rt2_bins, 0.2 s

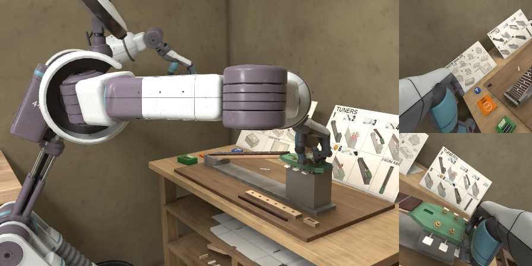R 726 -250 168, 6 -2 -100, 100 7 6, 3, tips 24 41 133, 27 76 135, 9 54 92. L 561 517 352, 1 0 -100, -100 0 -1, 42, tips 22 -16 147, 21 -101 148, 9 -55 93. Base. Camera -19 -1274 566, 33 92 -23, 94 -35 -4

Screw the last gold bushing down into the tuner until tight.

0 129 128 128 127 129 178 247 128 128 128 128 128 128 128 128 129 128 128 128 128 128 128 166 128 128 128 128 128 128 128 128 128 128 128 128
